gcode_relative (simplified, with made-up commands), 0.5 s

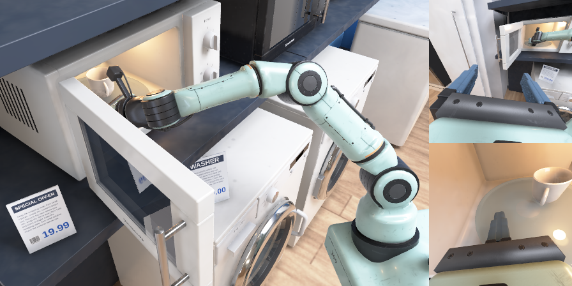R 657 -361 1170, 74 -53 -41, -58 -81 0, 0. L 186 226 1295, 89 -43 -13, -45 -85 -27, 94. Camera 480 364 1692, -12 -75 -65, -99 15 1

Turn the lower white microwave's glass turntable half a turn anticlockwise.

T1 G91 G1 X-66.9 Y-48.9 Z1.0 A0.0 B0.1 C-12.2 S0.0
T2 G91 G1 X-0.1 Y0.0 Z0.0
